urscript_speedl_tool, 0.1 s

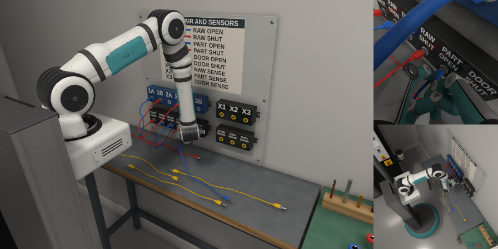R -24 646 1167, -6 48 88, 79 56 -25, 20, tips 0 -12 142, -14 4 120, 15 22 108, -9 12 147, 20 7 92. Base. Camera 1646, -2 46 89, 100 4 0

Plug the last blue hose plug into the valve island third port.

speedl(in_tool([0.011, 0.001, -0.047, 0.00, 0.00, 0.00]), a=5)
rq_move(224)
set_thumb([0.000, 0.000, 0.000])
set_index([0.000, 0.000, 0.000])
set_middle([0.000, 0.000, 0.000])
set_ring([0.000, 0.000, 0.000])
set_little([0.000, 0.000, 0.000])
set_base([0.000, 0.000, 0.00])
